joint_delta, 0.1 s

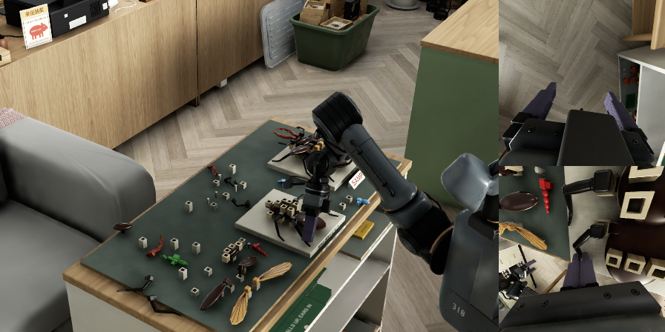R joints 152 34 79 122 67 36 -14, 125 -569 890, 37 28 -88, -71 -52 -47, 4. L joints 22 -10 -37 90 13 -115 26, 462 -37 707, 0 0 -100, 0 -100 0, 94. Torso joints 247. Base. Camera 1135 634 2110, -47 -70 -54, -84 55 2

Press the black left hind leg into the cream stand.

R500500500500500500500510 B500500500
